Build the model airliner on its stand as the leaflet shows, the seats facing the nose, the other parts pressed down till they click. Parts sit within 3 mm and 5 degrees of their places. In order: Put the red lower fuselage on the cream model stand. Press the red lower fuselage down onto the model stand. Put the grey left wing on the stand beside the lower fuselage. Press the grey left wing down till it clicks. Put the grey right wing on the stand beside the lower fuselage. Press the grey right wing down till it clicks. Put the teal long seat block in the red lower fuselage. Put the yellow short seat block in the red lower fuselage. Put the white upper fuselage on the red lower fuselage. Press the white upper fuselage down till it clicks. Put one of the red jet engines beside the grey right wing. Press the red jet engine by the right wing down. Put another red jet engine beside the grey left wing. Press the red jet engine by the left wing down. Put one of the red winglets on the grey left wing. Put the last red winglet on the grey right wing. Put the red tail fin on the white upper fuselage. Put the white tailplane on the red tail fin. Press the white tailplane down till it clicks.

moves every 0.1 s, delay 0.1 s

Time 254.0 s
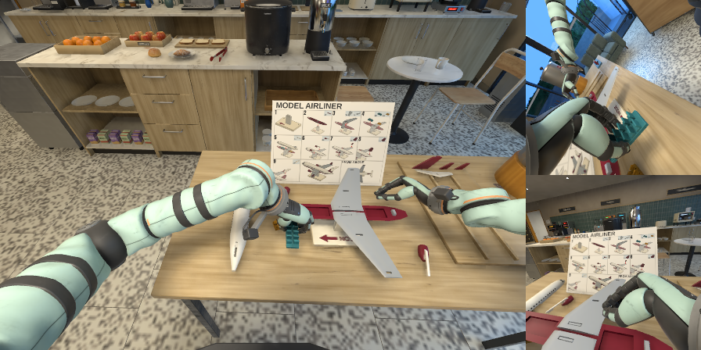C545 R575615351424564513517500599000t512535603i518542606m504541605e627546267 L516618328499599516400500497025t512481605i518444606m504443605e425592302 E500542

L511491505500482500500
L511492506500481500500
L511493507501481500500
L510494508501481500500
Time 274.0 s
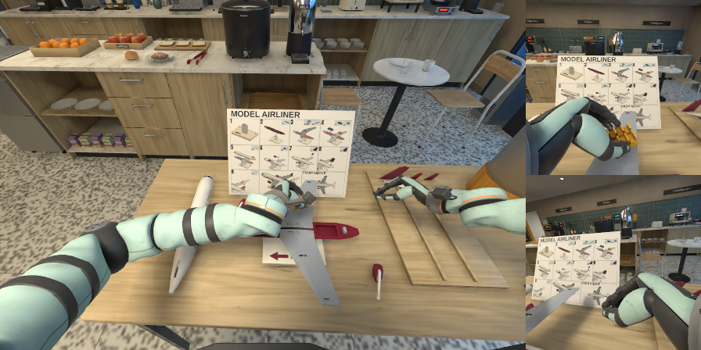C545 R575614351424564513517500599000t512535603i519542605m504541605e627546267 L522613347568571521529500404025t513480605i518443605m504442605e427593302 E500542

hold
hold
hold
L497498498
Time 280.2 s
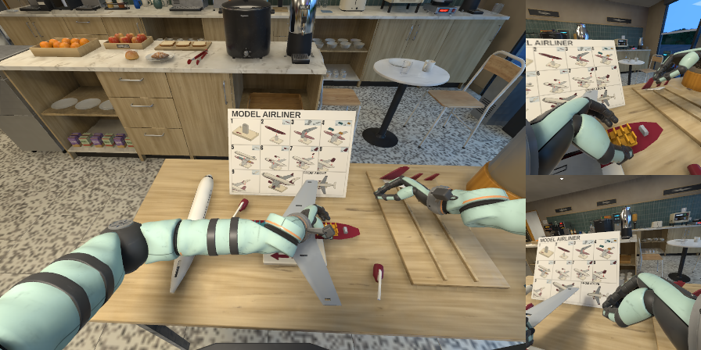C545 R575615352424564513517500599000t512535603i518542605m504541605e627546267 L539627334570572497498498400044t513488605i518434605m503428605e434593303 E500542

L495490499
L492485499
L490481499
L488477499
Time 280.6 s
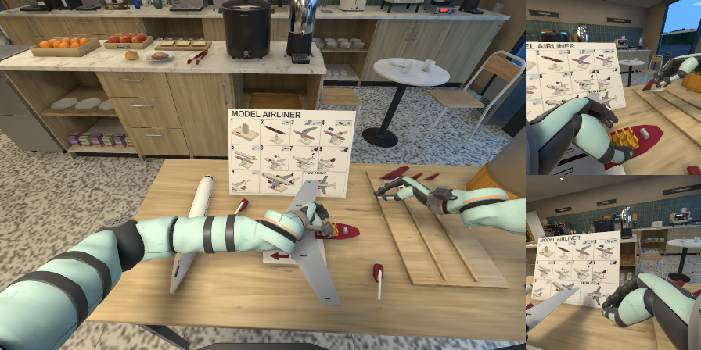C545 R575615352424564513517500599000t512535603i518542605m504541605e627546267 L538623334570572497498498400042t513488605i518434605m504433605e432592303 E500542

L488477499
L490480500e491487506
L493486499
hold
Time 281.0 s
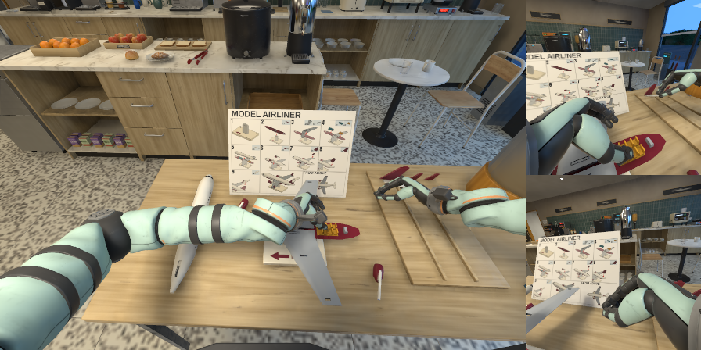C545 R575615352424564513517500599000t512535603i518542605m504541605e627546267 L533614335570572498498498400042t513488605i518434605m504433605e428587305 E500542

L498498499
hold
hold
L495492500500504502500t500505500i500494500m500495500
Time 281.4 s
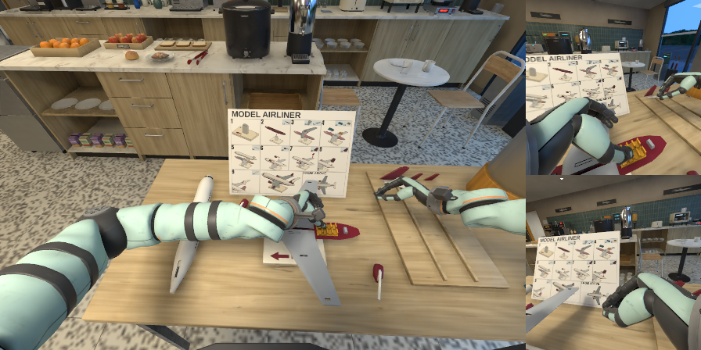C545 R575615352424564513517500599000t512535603i518542605m504541605e627546267 L532613335570572497498498400042t513488605i518434605m504433605e427587306 E500542

L490486502500509504500t500511500i500488500m500489500
Rt500502500 L482486505501513506500t500514500i500486500m500486500
L474489507501515507500
Rt500502499i500498499 L467492508502516507500
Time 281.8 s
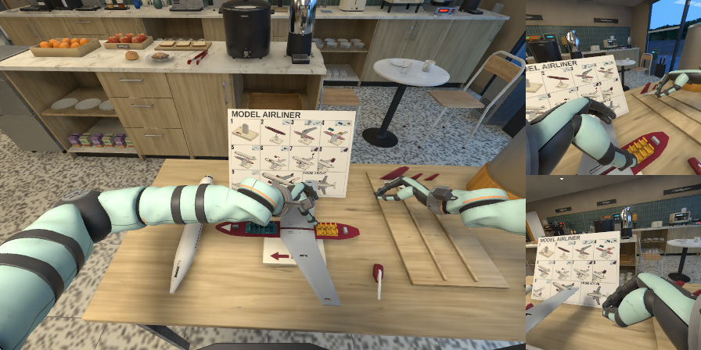C545 R575615352424564513517500599000t512535604i518542605m504541605e627546267 L525608337562578486480498402069t513501605i518420605m504420605e419575309 E500542

L463495509502517507500
L461498510502517508500
L461500510503516508500
L462502509503516507500
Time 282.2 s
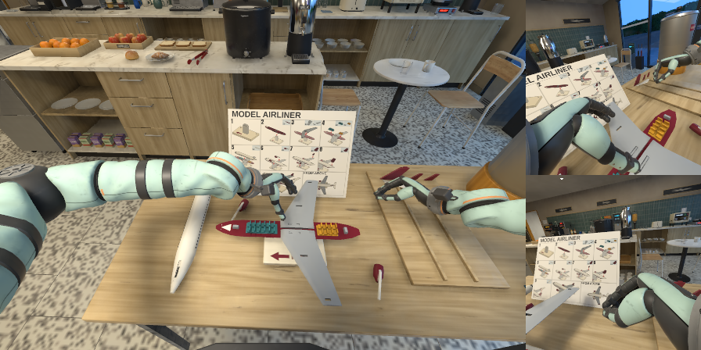C545 R575615351424564513517500599000t512535603i519542605m504541605e628546267 L510608340549584477459499409072t513503605i518419605m504418605e409564309 E500542

L462504509504516506500
L462505510505516506500
L462506509504516506500
L463507509505517506500
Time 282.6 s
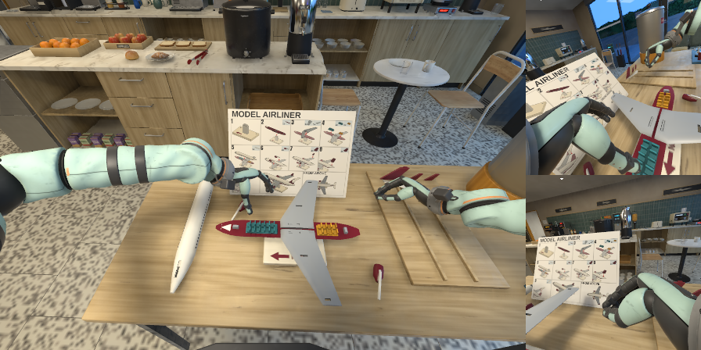C545 R575615351424564513517500599000t512535603i519542605m504541605e627546267 L493611345535590473439500421072t513503605i518419605m504418605e400556305 E500542

L463508508506517506500
L463509508506516506500
L464510508506516505500
Rt500503500 L464512508506517505500
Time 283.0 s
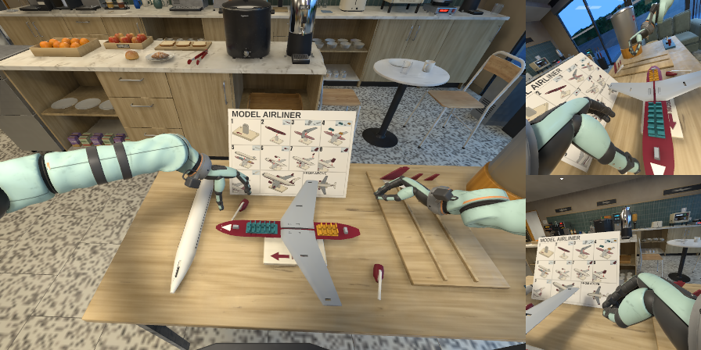C545 R575615351424564513517500599000t512535603i519542605m504541605e628546267 L476615349520594473421500439072t513503605i518419605m504418605e394559301 E500542

L464513507507516505500
L465514507507516504500
L465516507507516503500
L467518507508516503500
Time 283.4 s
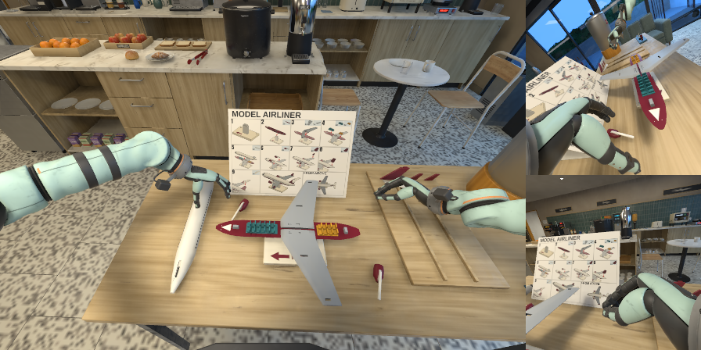C545 R575615351424564513517500599000t512535604i519542605m504541605e628546267 L460622353509598480408500460072t513503605i518419605m504418605e391564298 E500542

L468519506508516503500
L471521505508516502500
L475523504508516502500e505512500
L482522503507515501500
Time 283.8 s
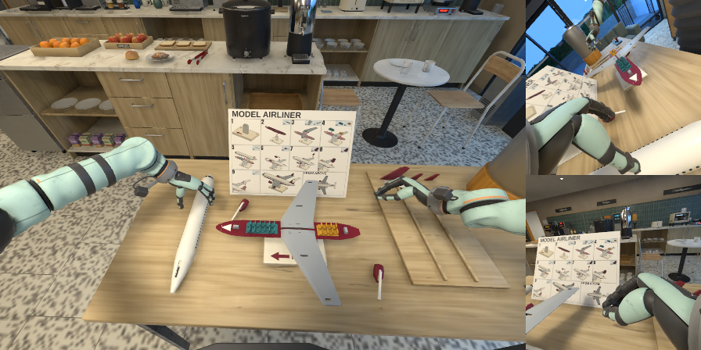C545 R575615351424564513517500599000t512535604i519542605m504541605e628546267 L447631356502600490401501484072t513503605i518419605m504418605e391571296 E500542

L488519502506513501500
L493516500505510501500
L497511499504507500500
L499505498
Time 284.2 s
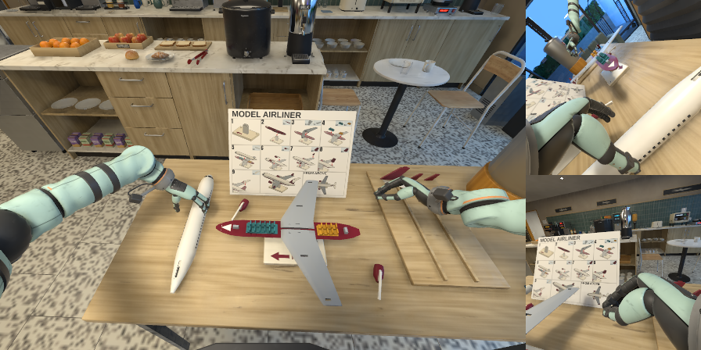C545 R575615351424564513517500599000t512535604i519542605m504541605e628546267 L442641357501600499400501504072t513503605i518419605m504418605e394577296 E500542

hold
hold
hold
L500508500501500501500
L500517500
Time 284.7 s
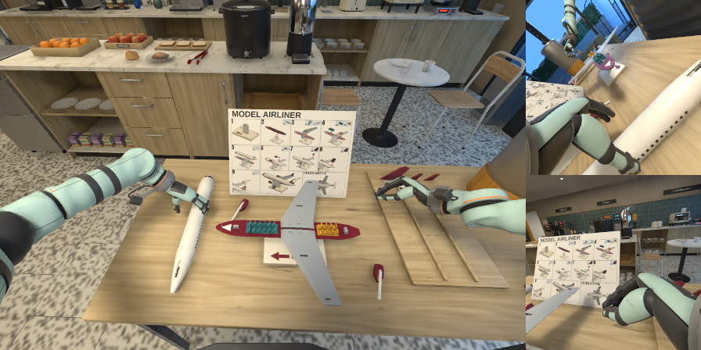C545 R575615351424564513517500599000t512535604i519542605m504541605e628546267 L442641357500600499400500504072t513503605i518419605m504418605e394577296 E500542

L500519499
L500518499
L500514499
L499510499
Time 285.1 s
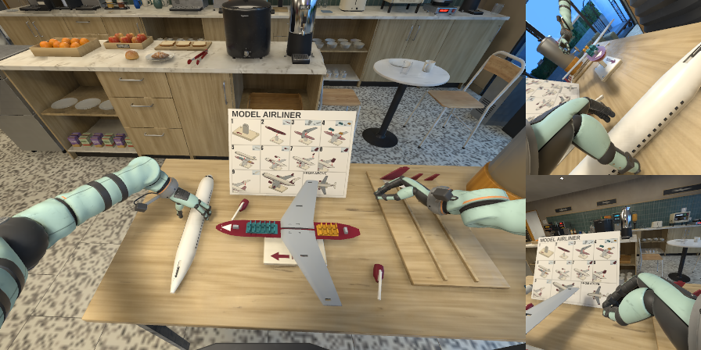C545 R575615351424564513517500599000t512535604i519542605m504541605e628546267 L442651357500600500400500504072t513503605i518419605m504418605e398582296 E500542

L500506499
L500503499
hold
hold
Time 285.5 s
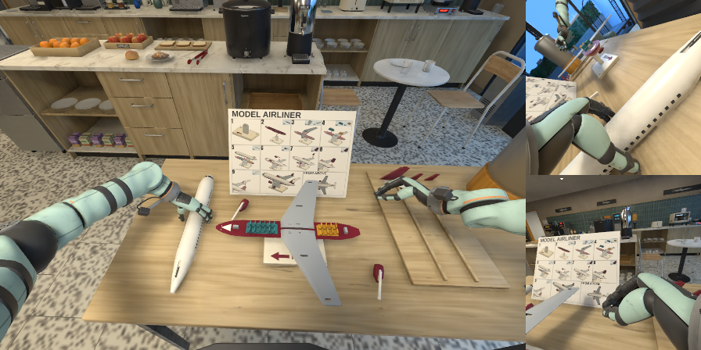C545 R575615351424564513517500599000t512535604i519542605m504541605e628546267 L442654357500600500400500504072t513503605i518419605m504418605e400584296 E500542

hold
Lt500496500i500505500m500505500
hold
Li500505500m500505500
Lt499497500i500505500m500505500
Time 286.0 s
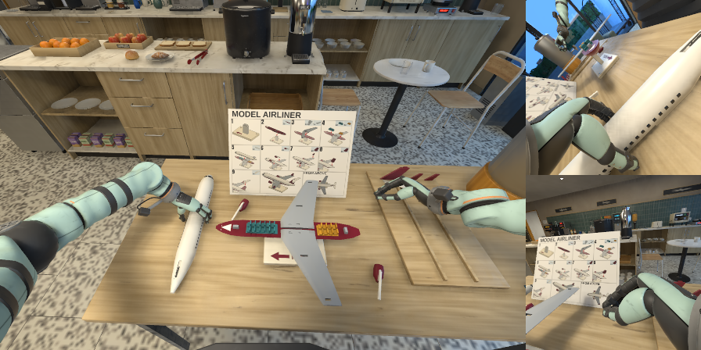C545 R575615351424564513517500599000t512535604i519542605m504541605e628546267 L442653357500600500400500504064t513500605i518423605m504422605e400584296 E500542

Lt499497500i500505500m500505500
Lt500497500i500505500m500505500
Lt500497500i500505500m500505500
Lt500497500i500501500m500505500
Lt500497500m499500500
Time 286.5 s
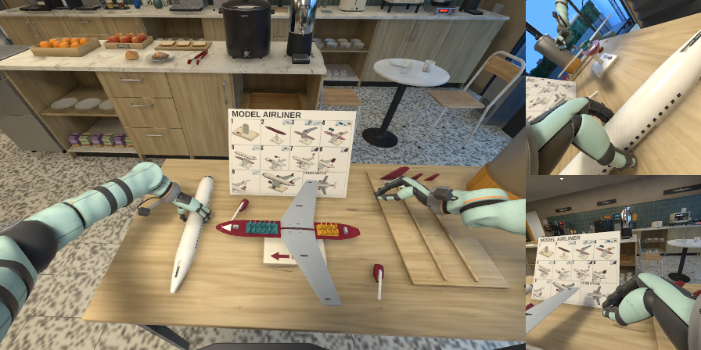C545 R575615351424564513517500599000t512535604i519542605m504541605e628546267 L442653357500600500400500504054t513496605i518429605m504429605e399584296 E500542

Lt500497500i500499500m500499500
Lt500497500
Lt500500499
Lt500492500i500507500m500504500
Lt501481498i500514499m500508499
Lt502473496i499519498m500510498
Li499517497
Rt501503499 Lt502472494i499519496m500511497
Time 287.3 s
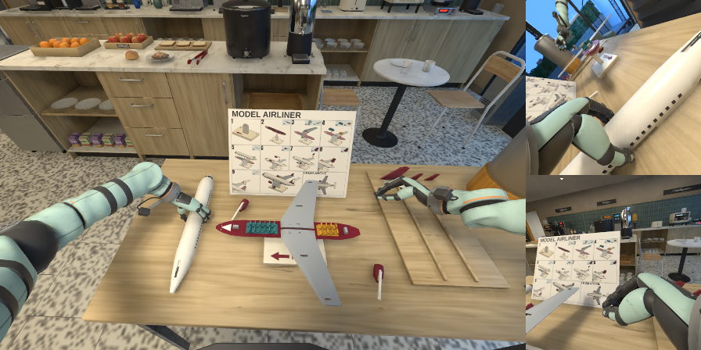C545 R575615351424564513517500599000t512535604i519542605m504541605e628546267 L442654357499600500400499504048t513492605i517431605m504431605e399584296 E500542

L499496499m500511498
L499493499
L500491499
L500487499
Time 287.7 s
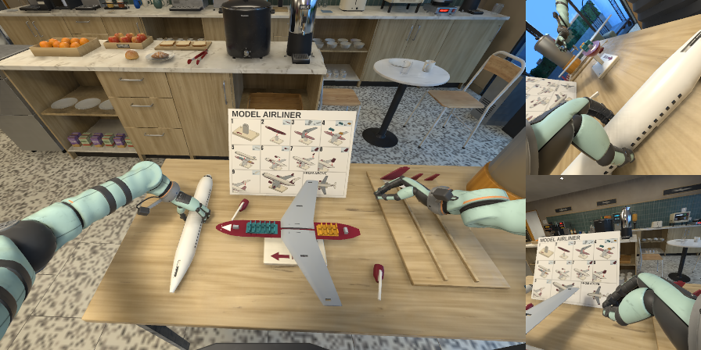C545 R575615351424564513517500599000t512536604i519543605m504541605e628546267 L442652357499600500400499504047t513492605i517432605m503431605e399583296 E500542

L499482499
Rt500502499 L500477498
L500475498e492486502
L500477499e494487502
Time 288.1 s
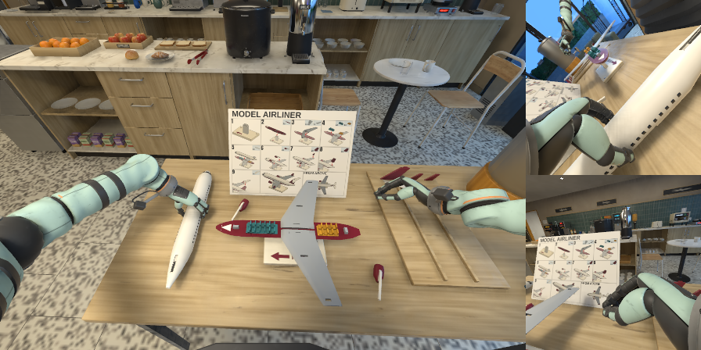C545 R575615351424564513517500599000t512535604i519543605m504541605e628546267 L442645357499600500400499504047t513492605i517432605m503432605e396580295 E500542

L499480499e496490502
L500485499e498494501
Le500498501
hold
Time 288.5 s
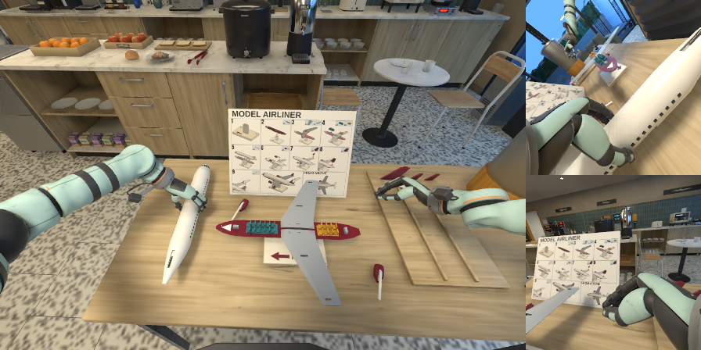C545 R575615351424564513517500599000t512535603i519543605m504541605e628546267 L442638357499600500400499504047t513492605i517432605m503432605e393575296 E500542

hold
Ri499497499 L499497499
L500492498500498500500
L502484498500493500500t501471494i500518497
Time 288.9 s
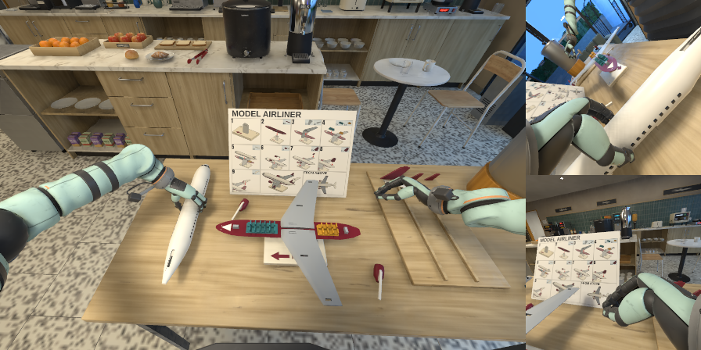C545 R575615351424564513517500599000t512535603i518542605m504541605e628546266 L442638357500600500400500504047t513492605i517432605m503432605e393575295 E500542

L506475497501488500500
L512469495501484500500
L520466493500482500500
L527465490500481500500
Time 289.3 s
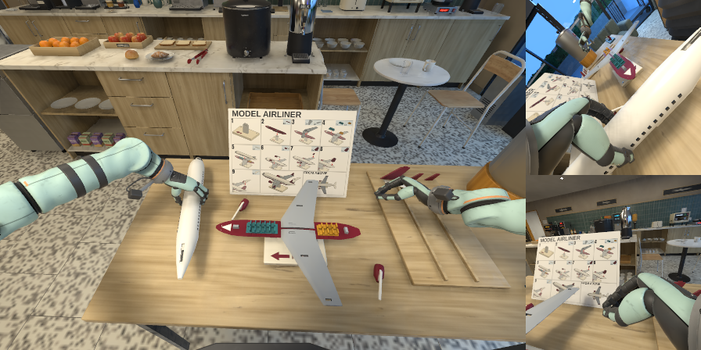C545 R575615351424564513517500599000t512535604i518542605m504541605e628546266 L446627356499600501401499483047t512492605i517432605m503431605e388569293 E500542

L532466489500481500500
L536469488500482500500e503474508
R499494498500499500500 L539473487500482500500
R497486498500498500500 L540475487500481500500
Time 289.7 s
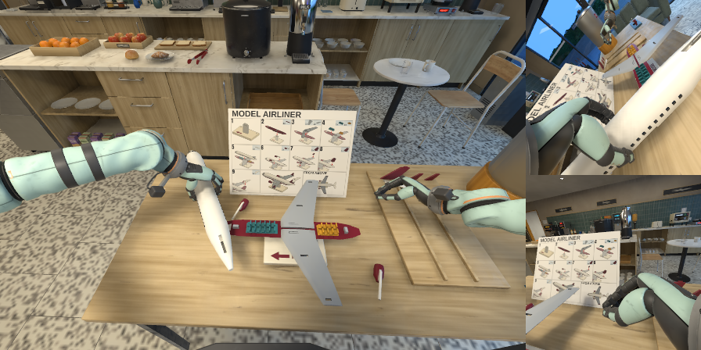C545 R575614351424564512516500599000t512535604i518542605m504541605e628545267 L463613351497600501412498453047t512492605i518432605m503431605e387556296 E500542

R492479496500496499500 L541478487500481500500
R485474493500495499500 L541481486500481499500
R477472490500494499500 L542484486500481499500
R469473487500494499500 L543486486500481500500
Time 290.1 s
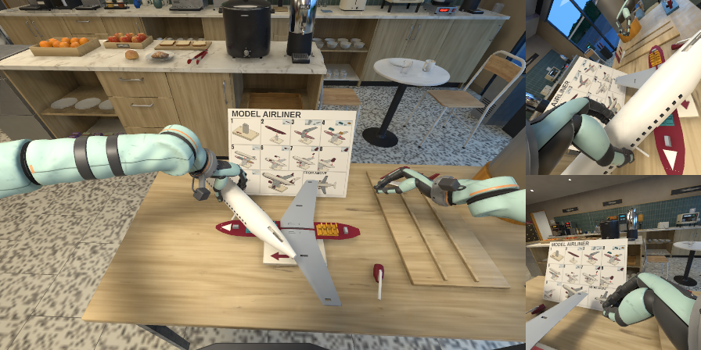C545 R569604349424565507509500600000t512535604i518542605m504541605e626536267 L482606346497600500429498429047t512492605i518432605m503431605e397550304 E500542

R464476485500494500500 L544489486500481500500
R462481484500494500500 L545494485500481500500
R460488483500494499500 L544499485500481500500
R458494483500493499500 L543505486500481500500
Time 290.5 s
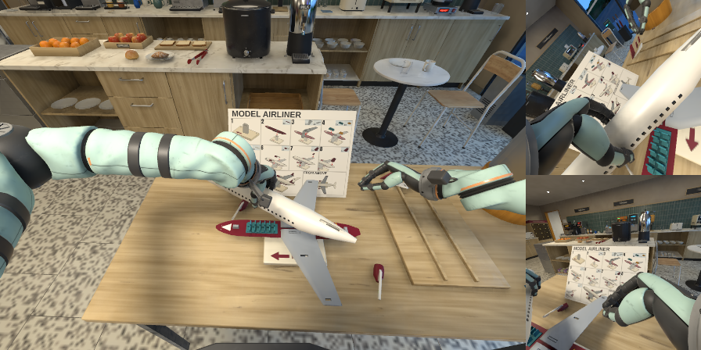C545 R552596342425566501501500600000t512535604i518542605m504541605e625531268 L502604340496600499453497412047t512492605i518432605m503431605e418548314 E500542

R459501484500493500500 L539513487500482500500
R463509486500494500500 L533521489500482500500
R469514489500494500500 L524525491500482500500
R476517492500495500500 L514525494500483500500
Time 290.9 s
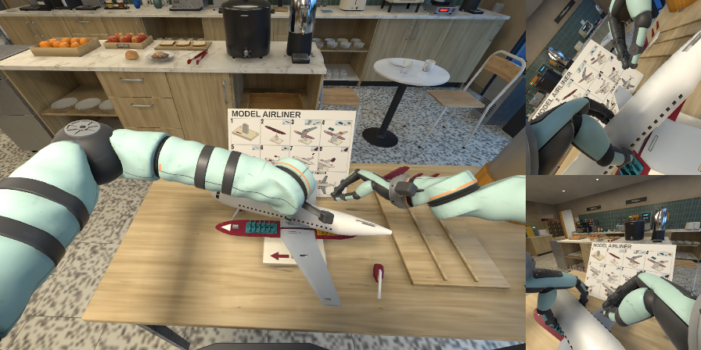C545 R538599336426566494492500600000t512535604i518542605m504541605e623536273 L516612336496600498475497403047t512492605i518432605m503431605e436550316 E500542

R484517495500496499500 L506521497500486500500
R490514497500497499500 L501516498500490500500
R494508498500498500500 L499509498500494500500
R497503498 L499502498
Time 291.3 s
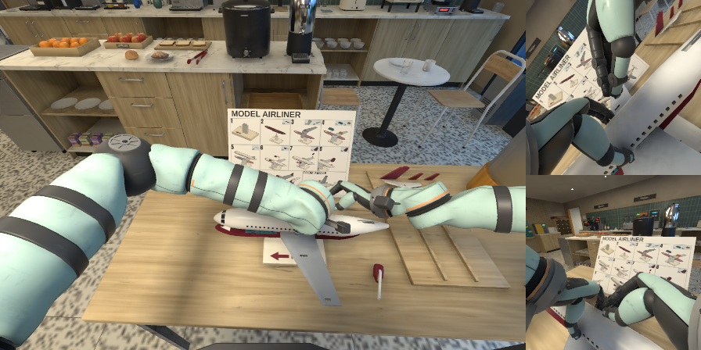C545 R532606335426567490486500599000t512535604i518542605m504541605e621544279 L519621335496600497494497400047t512492605i517432605m503431605e446556315 E500542

hold
hold
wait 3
R500498499
hold
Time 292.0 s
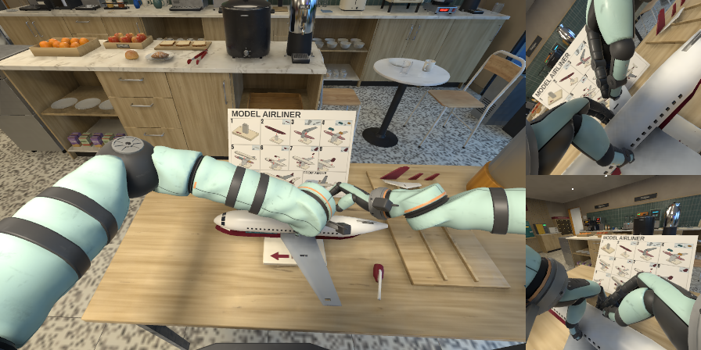C545 R532607335426567489486500599000t512535604i518542605m504541605e621545279 L519622335496600497495497400047t512492605i518432605m503431605e447556315 E500542

hold
Ri500498500
hold
R499499499 L499498499
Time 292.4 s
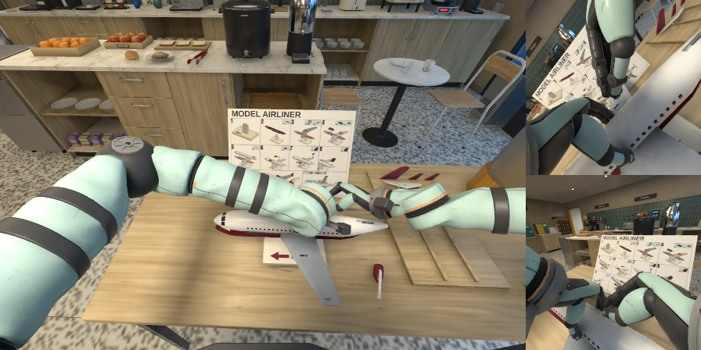C545 R532607335426567489486500599000t512535604i518543606m504541605e621544279 L519622335496600497495497400047t512492605i518432605m503431605e447556315 E500542

R498500499 L499501499500499499500
R497501498 L499503499500498498500
R497502498 L499503499500498499500
R497502499 L499501499
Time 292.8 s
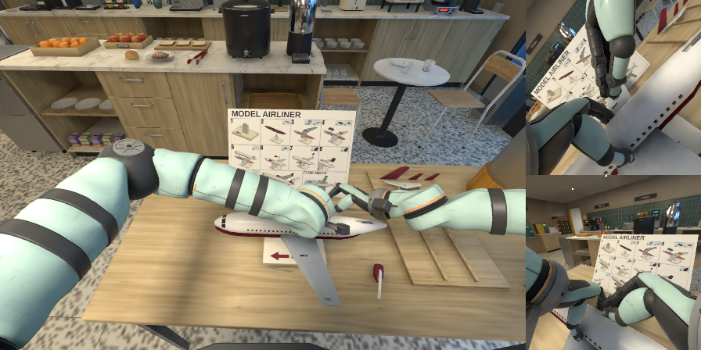C545 R531608335426567489486500599000t512535604i518543606m504541605e621545280 L519624335498600497497497400047t512492605i518432605m503431605e447558315 E500542

R497501499 L499500499
R497501498 L499500498
R496502498 L499499498
R496502498501500500500i499497499 L499499499
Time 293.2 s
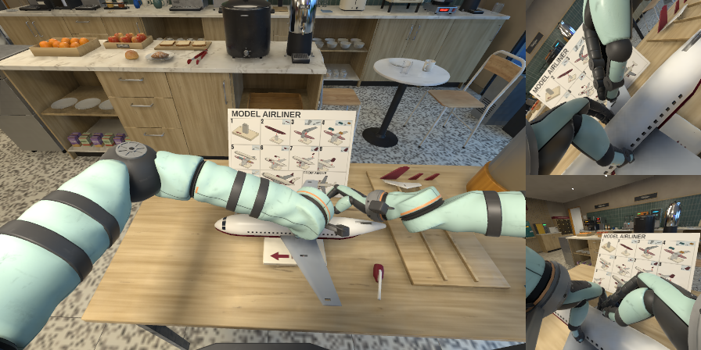C545 R531609335426567489486500599000t512535604i518543606m504541605e621547280 L519625335498600497497497400047t512492605i518432605m503431605e447559315 E500542

R497502498 L499500499
R497502498 L499500499
L499499499
hold
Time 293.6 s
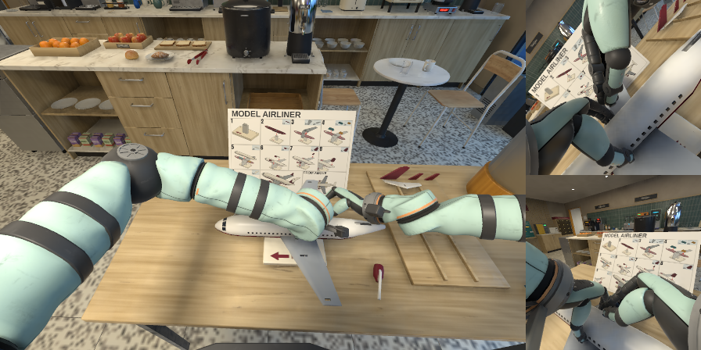C545 R529611334426567490486500599000t512535604i518542606m504541605e621550280 L519626335498600497497497400047t512492605i518432605m503431605e447559315 E500542

Ri500498499
hold
R498500499 L499499499t502478496i500514498m500508498
R491506498 Lt501492500i500505500m500503500
R485513497 Lt500499500i500499500m500500501
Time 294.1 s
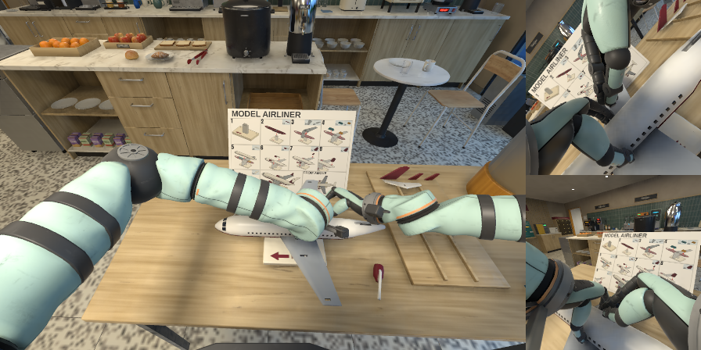C545 R529611335426567490486500599000t512534604i518541605m504541605e621550281 L519626335498600497497497400048t512492604i518432605m503431605e447559315 E500542

R489514498e494515508 Lt500499500i499500500m500501500
R496512499 Lt501495500i500501500
R499509498t501503499 Lt501485499i500508499m500503499
R499507498 Lt502475496i500514498m500507498
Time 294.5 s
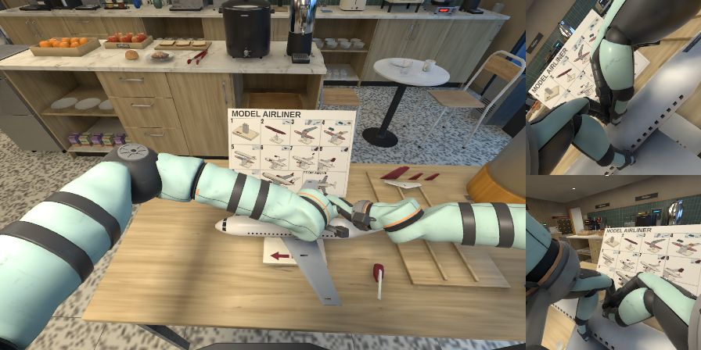C545 R525617334426567490486500599000t512534604i518540605m504541604e619557283 L519626335498600497497497400050t512494605i517431605m503431605e448559315 E500542

R499509498i501500500 Lt502468493i500519497m500510498
R500511498t500503499 Lm500511498
R500511498499500499500 Lt502472494m500510498
R501509498i500501500 Lt501476496i499515498m500509498
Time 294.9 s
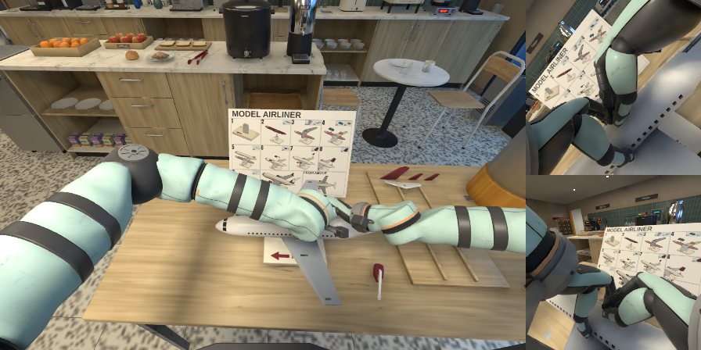C545 R526618335426566490486499599000t512534604i519540605m504540603e619558284 L520626336498600497497497400047t513491604i518431605m503431605e448560316 E500542

R501502497 Lt501482498i499512499m500507499
R502494498 L499498500t500486498i500509499m500505499
R507485499 L499497500t500489499i500506499m500504499
R511476500 L499496499t500491500i500505500m500503500
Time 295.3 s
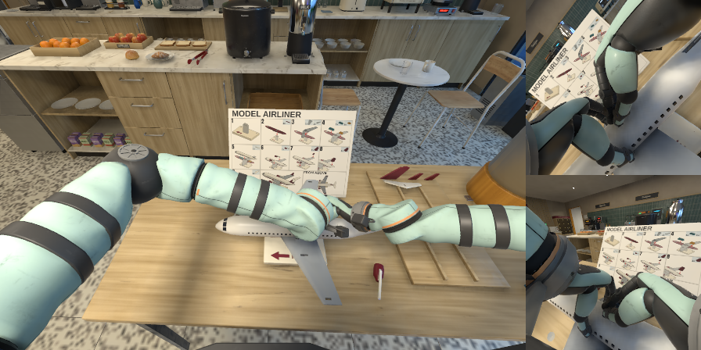C545 R526617334426567489486500599000t512534604i519540605m504541604e619556284 L519626335498600497497497400048t512492605i518432605m503431605e448559315 E500542

R512474500 Lt501488500i500506500m500504500
R511477500 L499495499t501483498i500509499m500505499
R506486499 L499496499t502475496i500515498m500509498
R501494499 Lt502470493i499518496m500510497
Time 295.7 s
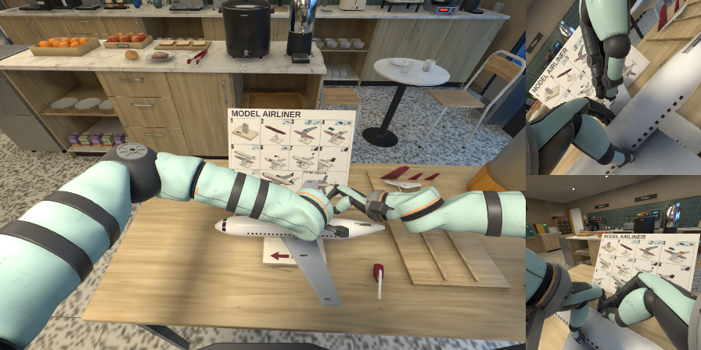C545 R531608335426567490486500599000t512534604i519540605m504541605e621546280 L519625335498600497497497400047t512492605i518432605m503431606e447559315 E500542

Lt502473494i499517497
Rt500502499 Lt501477496i499514498m501508499
Lt501484498i500509499m500505499
Lt500494500i500503500m500502500
Lt500501500i500499500m500499500
Li500499500m500499500
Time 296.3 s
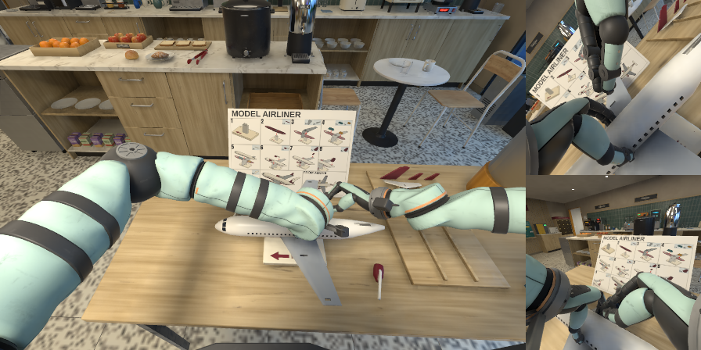C545 R532607335426567489486500599000t512534604i519540605m504541605e621544280 L519625335498600497497497400048t512492605i518432605m503431605e447559315 E500542

Lt500501500i500498500m500498500
Lt500501500i500498500m500497500
Lt500505500i500494500m500494500
Lt500507500i500491500m500492500
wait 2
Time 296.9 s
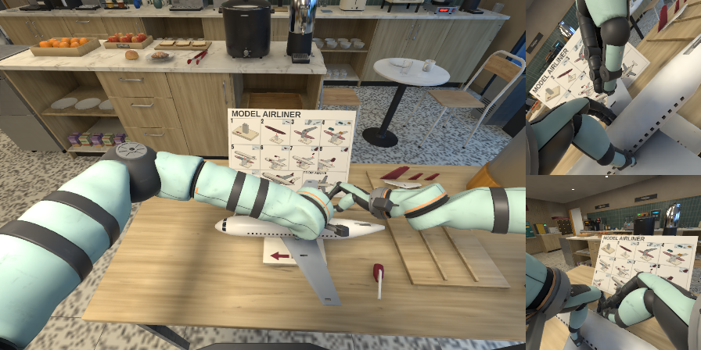C545 R532607335426567489486500599000t512533604i519540605m504541605e621544280 L519625335498600497497497400059t512497605i518425605m503425605e447559315 E500542

hold
L499496499
L499493499
L499487499
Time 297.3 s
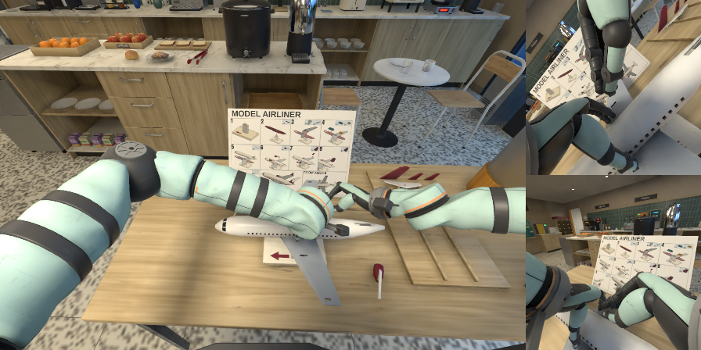C545 R532607335426567489486500599000t512533604i519540605m504541605e621544280 L519624335497600497497497400066t512501605i518421605m503422605e447559315 E500542

Rt501503499 L499482499
L500477499
L499474499
Rt500503499 L499476499
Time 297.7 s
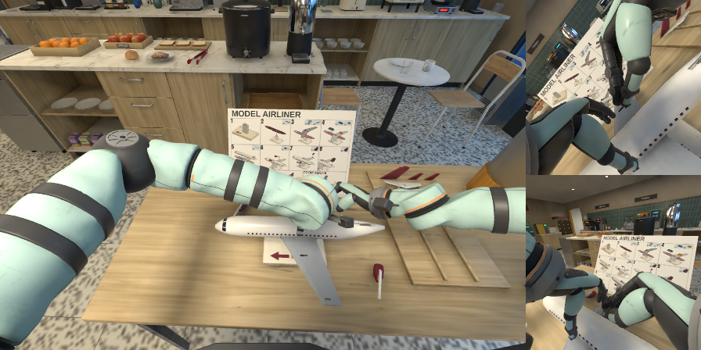C545 R532607335426567489486500599000t512534603i519540605m504541605e621544280 L519616335498600497497497400066t512501605i518421605m503422605e447554316 E500542

L500480499
L499489499
L499496499
hold
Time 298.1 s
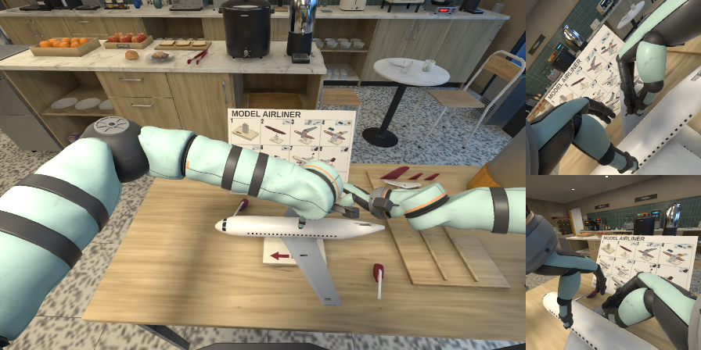C545 R532607335426567489486500599000t512534603i519541605m504541605e621544280 L519610335497600497497497400066t512501605i518421605m503422605e446549316 E500542

L499498499
R499498499 L499497499t500499500i500503500m500503500
R500496500 L498494500500505501500t500493500i500508500m500508500
R501494501 L496490501500510501500t500490500i500511500m500510500
R503492503 L492488504501514501500t500490500i500505500m500505500
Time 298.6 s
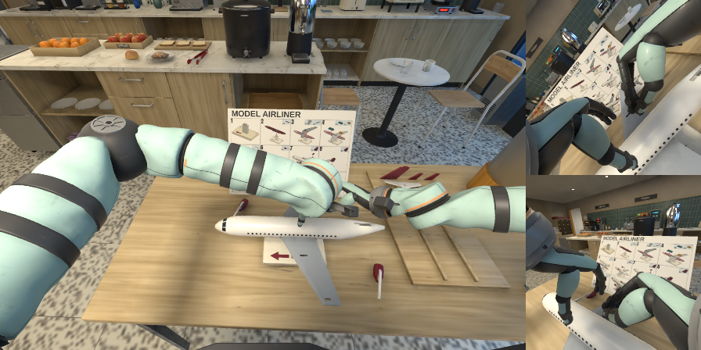C545 R532606335426567489486500599000t512534603i519541605m504541605e621544280 L519608336496600497492497400058t512497605i518427605m503427605e445548316 E500542

R505491504 L488489508501517502500t500498500i500504500m500504500
R507491506 L484493511501518502500t500498500
R510493508 L481497513501518502500t500498500i500503500
R511494509 L480500514501518502500t501483498i500511499m500506499
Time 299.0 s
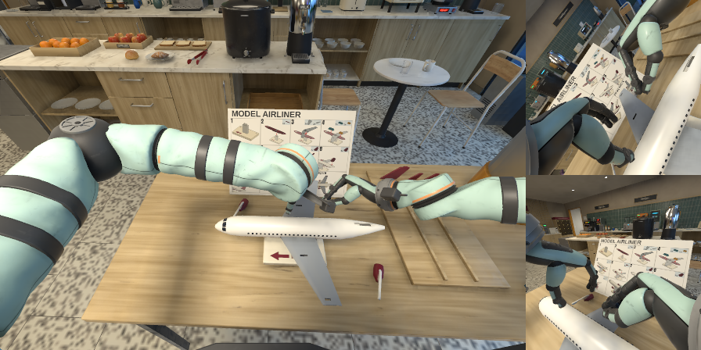C545 R535603338426567490486500599000t512534603i519541605m504541605e621539279 L514605340493600500467497406046t512491605i518432605m503432605e436549316 E500542

R510495508t501503499 L480503514501518501500t500498500i500500499m501500500
R510496508i500499500 L480504513501518501500i500497500m500499500
R511497509 L480506513502518502500t500507500
R511498509 L481507514502518501500
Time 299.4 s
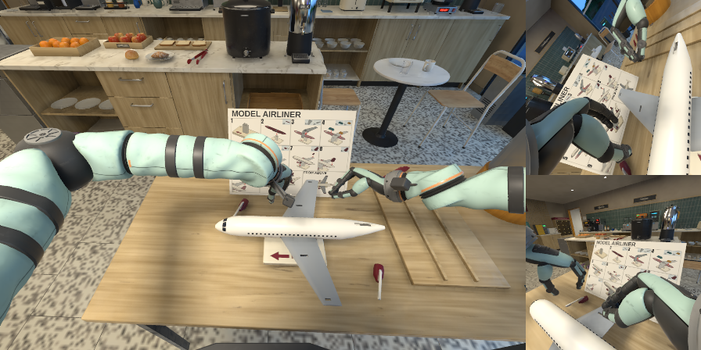C545 R541601343426567489486500599000t512534603i519541605m504541605e620534279 L504607348490599505439498421042t512487605i518433605m503433605e421554314 E500542

R510499509i499499499 L481508513501518501500
R510500509t500503499 L481509512502518501500
R510501508 L482510512502518501500
R509504507 L483511512502518501500
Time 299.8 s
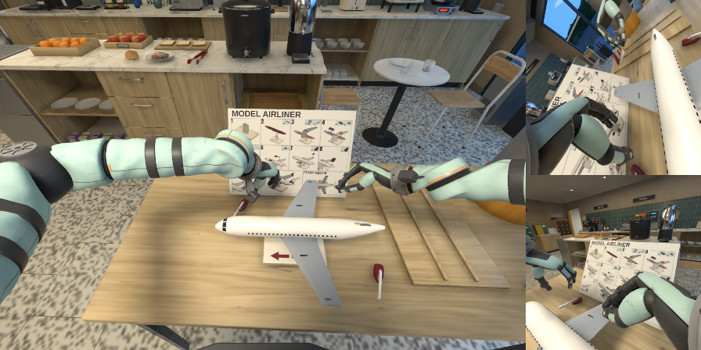C545 R546602347426567489486500599000t512534603i518542605m504541605e619533280 L497611353491599509422498438044t513489604i518432605m503433605e414556312 E500542

R508505506 L483512512502519501500
R506506504 L483512512503519501500
R503507502i500498500 L483513511503518500500
R500505500t501503500 L484514511502518500500
